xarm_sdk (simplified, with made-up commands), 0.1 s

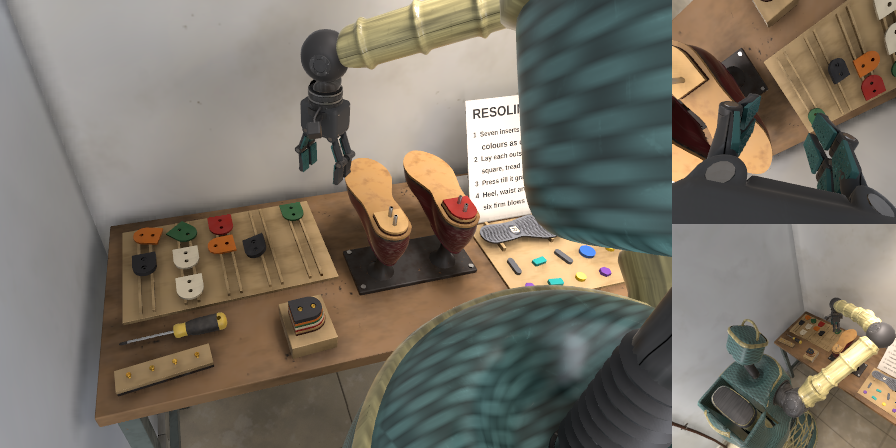R 749 -129 235, -1 -1 -100, 83 56 -1, 69. Base. Camera 2 204 822, 66 -32 -67, -41 -91 3
arm.set_servo_cartesian([748.8, -129.0, 234.7, -179.2, 0.0, 123.9])
arm.set_gripper_position(522)
base.move(0.0, 0.0, 0.0)

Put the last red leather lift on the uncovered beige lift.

arm.set_servo_cartesian([779.5, -88.4, 219.4, -179.9, 0.2, 131.9])
base.move(0.2, 0.0, 0.0)
